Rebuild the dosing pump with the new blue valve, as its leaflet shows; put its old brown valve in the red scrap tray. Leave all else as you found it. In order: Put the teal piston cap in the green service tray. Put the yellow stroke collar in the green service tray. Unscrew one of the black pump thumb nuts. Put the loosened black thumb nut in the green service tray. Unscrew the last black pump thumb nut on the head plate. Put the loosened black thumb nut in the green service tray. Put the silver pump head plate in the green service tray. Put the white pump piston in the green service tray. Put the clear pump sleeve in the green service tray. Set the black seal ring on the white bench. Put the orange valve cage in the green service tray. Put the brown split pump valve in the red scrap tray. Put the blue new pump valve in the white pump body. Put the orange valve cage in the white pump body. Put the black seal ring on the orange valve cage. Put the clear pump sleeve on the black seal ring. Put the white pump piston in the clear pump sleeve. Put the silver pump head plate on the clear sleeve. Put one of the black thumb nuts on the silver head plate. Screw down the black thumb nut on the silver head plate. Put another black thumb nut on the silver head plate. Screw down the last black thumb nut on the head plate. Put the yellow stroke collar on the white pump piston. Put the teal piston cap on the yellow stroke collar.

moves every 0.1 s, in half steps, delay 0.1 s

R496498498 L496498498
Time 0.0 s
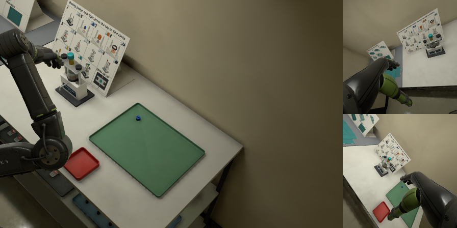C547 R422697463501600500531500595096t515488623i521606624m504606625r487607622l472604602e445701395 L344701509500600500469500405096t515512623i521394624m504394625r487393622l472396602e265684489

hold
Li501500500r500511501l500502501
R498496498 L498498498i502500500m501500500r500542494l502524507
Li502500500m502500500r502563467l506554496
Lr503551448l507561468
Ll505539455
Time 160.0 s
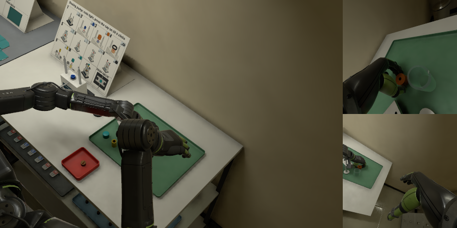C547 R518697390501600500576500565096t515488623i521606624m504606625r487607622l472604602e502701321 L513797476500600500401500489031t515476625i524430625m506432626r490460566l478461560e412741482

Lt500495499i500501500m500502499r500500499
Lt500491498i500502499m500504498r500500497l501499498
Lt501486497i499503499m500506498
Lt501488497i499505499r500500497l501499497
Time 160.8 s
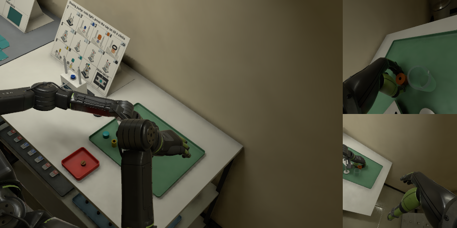C547 R518697390501600500576500565096t515488623i521606624m504606625r487607622l472604602e502701321 L513797476500600500401500489028t515474624i523431625m507432625r490460561l479460556e412741482

L494456503r500499497l500499498
L477436514500498498500
L459424530r500499497l500499498
L440426548500496500500
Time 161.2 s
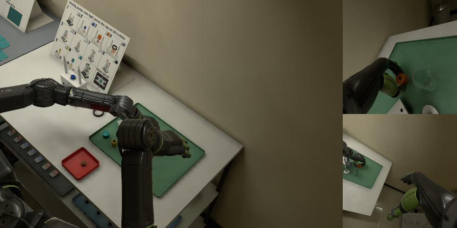C547 R518697390500600500576500565096t515488623i521606624m504606625r487607622l472604602e502701321 L508784479501600501401501488028t515474624i523431625m507432625r490459558l478459553e407737489

L429434555
L426440560t501490498r500499499l500499498
L424442560500498502500e430470549
L422444560498496502500
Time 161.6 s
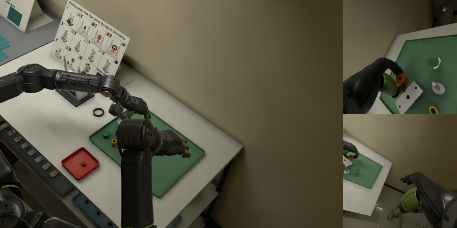C547 R518697390501600500576500565096t515488623i521606624m504606625r487607622l472604602e502701321 L493771492501600501401501486028t516475624i523431625m507432625r490458556l478458551e393731501

L422444562r500499499
L422446562500498500500
L422446564500498500500
L422450564500498500500
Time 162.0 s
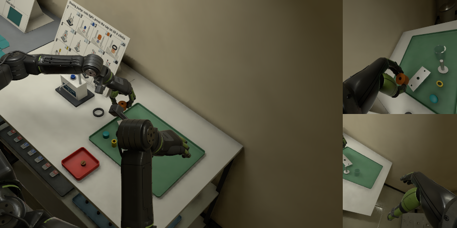C547 R518697390500600500576500565096t515488623i521606624m504606625r487607622l472604602e502701321 L479761504501600501401501484028t516475624i523431625m507432625r490457556l478458550e377727508

L422452562500496500500
L420454562
L420454564498498502500
L420456564498498502500e438476506
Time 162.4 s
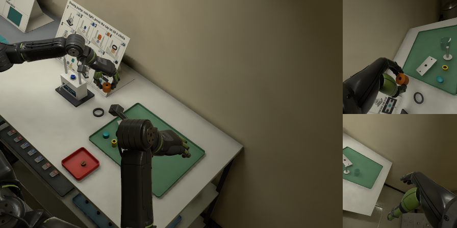C547 R518697390501600500576500565096t515488623i521606624m504606625r487607622l472604602e502701321 L462751518501600501402501482028t516475624i523431625m507432625r490457556l478458550e362723511

L420458564500496500500e440474504
L420462564
L418462566500498500500
L418464566500496500500
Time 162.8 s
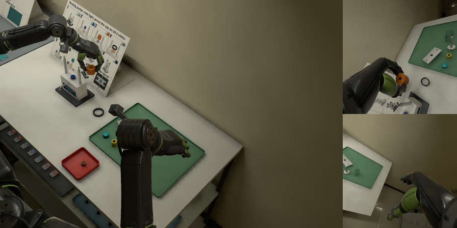C547 R518697390501600500576500565096t515488623i521606624m504606625r487607622l472604602e502701321 L444742533501600500402501479028t516475624i523431625m507432625r490457556l478458550e349718511

L420472564
L426500560500496502500
L437528550
L461540530500498500500
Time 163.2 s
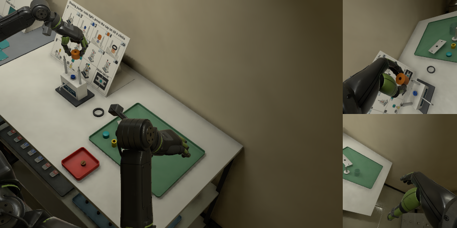C547 R518697391501600500576500565096t515488623i521606624m504606625r487607622l472604602e502701321 L426741548500600500403500477028t516475624i523431625m507432625r490457556l478458550e340718510

L483540512500498500500
L496524500
L500506498
hold
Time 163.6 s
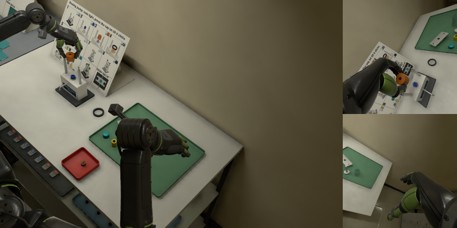C547 R518697391501600500576500565096t515488623i521606624m504606625r487607622l472604602e502701321 L424747550500600500403500476028t516475624i523431625m507432625r490457556l478458550e337720509

hold
hold
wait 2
L502498496
hold
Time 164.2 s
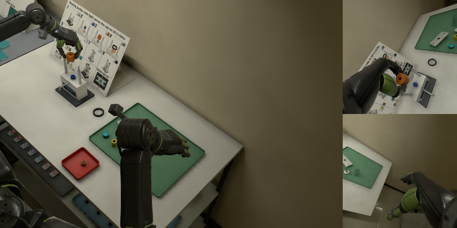C547 R518697391501600500576500565096t515488623i521606624m504606625r487607622l472604602e502701321 L424747550500600500403500476028t516475624i523431625m507432625r490457556l478458550e338720509

hold
hold
L498512498
L498530500
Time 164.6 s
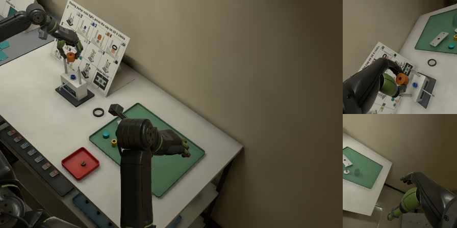C547 R518697391501600500576500565096t515488623i521606624m504606625r487607622l472604602e502701321 L425748550500600500403500476028t516475624i523431625m507432625r490457556l478458550e337720509

L498550500
L500566500
L500572498e489514495
L498568498
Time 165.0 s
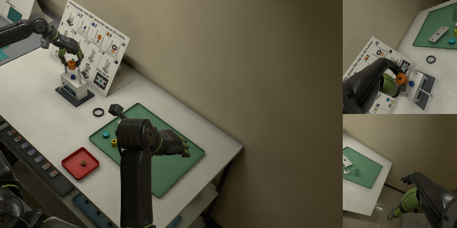C547 R518697391501600500576500565096t515488623i521606624m504606625r487607622l472604602e502701321 L425762550500600500403500476028t516475624i523431625m507432625r490457556l478458550e336723508

L498550498
L500534498
L500516500
hold
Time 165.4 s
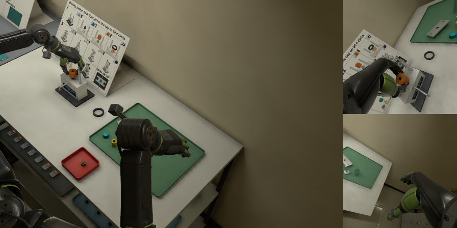C547 R518697391501600500576500565096t515488623i521606624m504606625r487607622l472604602e502701321 L425771550500600500403500476028t516475624i523431625m507432625r490457556l478458550e335726508

hold
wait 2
L498504498
L496512498
L496514498
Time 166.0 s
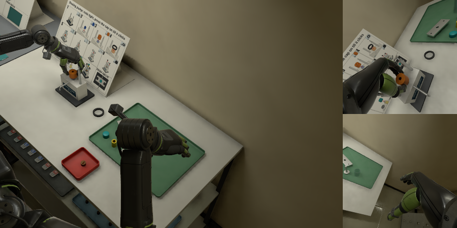C547 R518697391501600500576500565096t515488623i521606624m504606625r487607622l472604602e502701321 L424773550500600500403500476028t516475624i523431625m507432625r490457556l478458550e335726508

L496512498
L498506498
hold
hold
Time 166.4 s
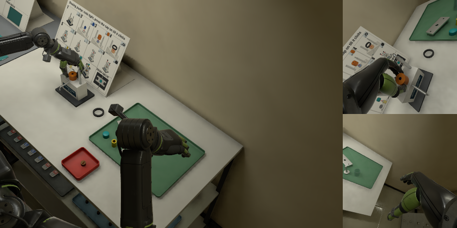C547 R518697391501600500576500565096t515488623i521606624m504606625r487607622l472604602e502701321 L424775550500600500403500476028t516475624i523431625m507432625r490457556l478458550e335727507

hold
Lt500495499i500503499m500503499
L500496498t501500500i500501500m500501500
Lt500502500i500498500m500498500
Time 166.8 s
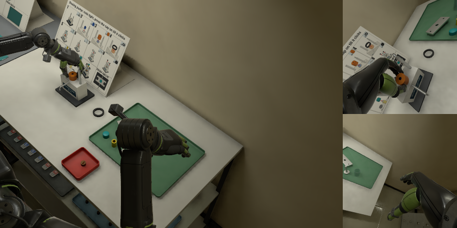C547 R518697391501600500576500565096t515488623i521606624m504606625r487607622l472604602e502701321 L424774550500600500403500476029t516476624i524431625m507432625r490457556l478458550e335727508

Lt500504500i500495500m500496500
Lt500510500i500489500m500488500r500501502l500501501
Lt500513500i500488500m500486500r500502506l501502505
Lr500501504l500502504
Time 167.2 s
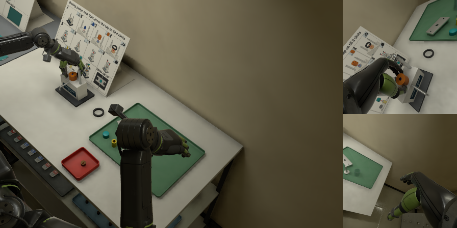C547 R518697391501600500576500565096t515488623i521606624m504606625r487607622l472604602e502701321 L424774550500600500403500476044t516482624i524423625m507424626r490458557l478459551e335727508

Lt499505500r500501503l501502506
Lm500499500r500501505
Ll501500504
Lr500500504l500500502
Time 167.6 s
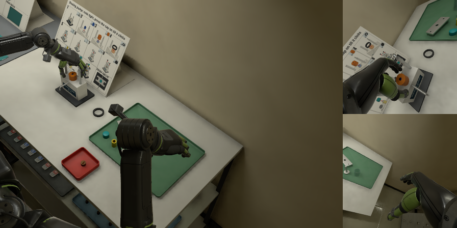C547 R518697391501600500576500565096t515488623i521606624m504606625r487607622l472604602e502701321 L424774550500600500403500476058t515490624i524417625m507416625r490460564l479461558e335727508

L498496498
Ll500500501
L498494498
L500484498
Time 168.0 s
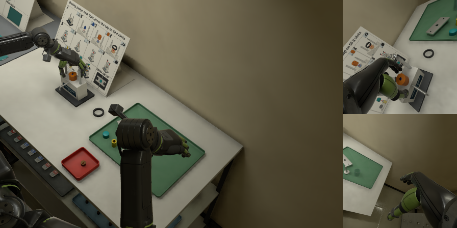C547 R518697391501600500576500565096t515488623i521606624m504606625r487607622l472604602e502701321 L424774550500600500403500476058t515490624i524417625m507416625r490460566l479461560e335726508

L500466498
L498448498
L498434498
L498424498
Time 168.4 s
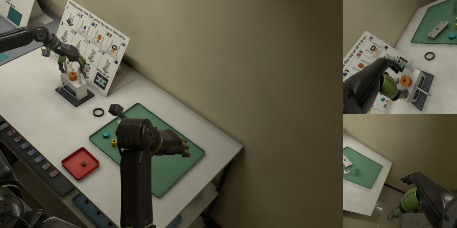C547 R518697391501600500576500565096t515488623i521606624m504606625r487607622l472604602e502701321 L424762550500600500403500476058t515490624i524417625m507416625r490460566l479461560e335724508

L498422498
L503422494500498500500
L513420485500492500500
L533432467500486500500e527476509
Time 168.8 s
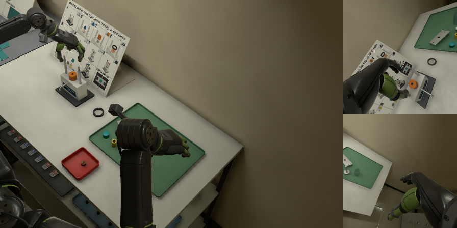C547 R518697391501600500576500565096t515488623i521606624m504606625r487607622l472604602e502701321 L425747549501600500404501473058t515490624i524417625m507416625r490460566l479461560e337720509

L557458446500484500500e533484509
L570492435500482500500
L574524432500482502500
L566548439500482500500
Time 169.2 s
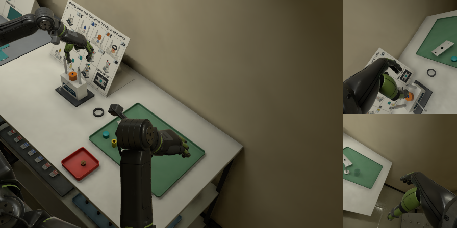C547 R518697390501600500576500565096t515488623i521606624m504606625r487607622l472604602e502701321 L440744536500600500408500461058t515490624i524417625m507416625r490460566l479461560e346719511

L555570448500482500500
L544584457500484500500
L537590464500484498500
L529596471500484498500
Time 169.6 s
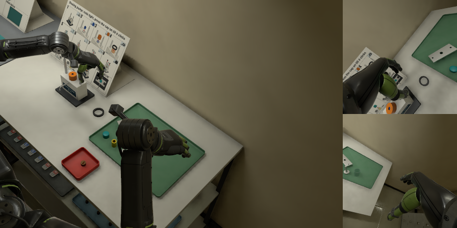C547 R518697391501600500576500565096t515488623i521606624m504606625r487607622l472604602e502701321 L450762526500600500414500449058t515490624i524417625m507416625r490460566l479461560e353726511

L524598476500484500500e521536494
L518600482500484500500
L511600489500484500500
L505588493500488500500
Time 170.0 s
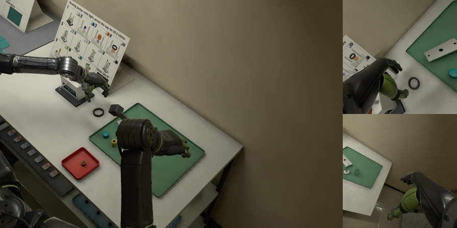C547 R518697390501600500576500565096t515488623i521606624m504606625r487607622l472604602e502701321 L455784522500600500421500439058t515490624i524417625m507416625r490460566l479461560e357735509

L502562496502492498500
L500534498502494498500
L498514500
L498502500
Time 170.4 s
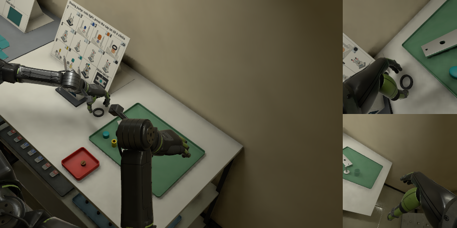C547 R518697390501600500576500565096t515488623i521606624m504606625r487607622l472604602e502701321 L455794522500600500424501436058t515490624i524417625m507416625r490460566l479461560e358740507

hold
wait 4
L496498500
hold
hold
